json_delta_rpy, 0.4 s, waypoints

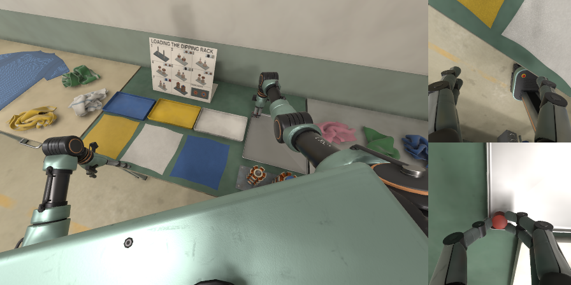R 623 -398 26, 1 -1 -100, -91 41 -1, 20, tips 0 -21 144, 12 16 145, -12 16 145. L 430 401 63, 0 0 -100, 0 -100 0, 126, tips 0 75 145, 12 -74 147, -12 -74 147. Base. Camera 118 -15 704, 47 -11 -88, -23 -97 0

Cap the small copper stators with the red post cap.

{"right": {"position": {"x": -9.2, "y": 2.7, "z": 0.2}, "rotation": {"roll": 0.1, "pitch": 0.3, "yaw": 0.0}, "grip": 0.04, "thumb": {"thumb_x": 0.0, "thumb_y": 13.8, "thumb_z": -4.3}, "index": {"index_x": 0.0, "index_y": -5.9, "index_z": -2.1}, "middle": {"middle_x": 0.0, "middle_y": -6.7, "middle_z": -2.2}}, "left": {"position": {"x": -0.1, "y": 0.1, "z": 0.0}}, "base": {"forward": 0.0, "left": 0.1, "turn_left": 0.0}}
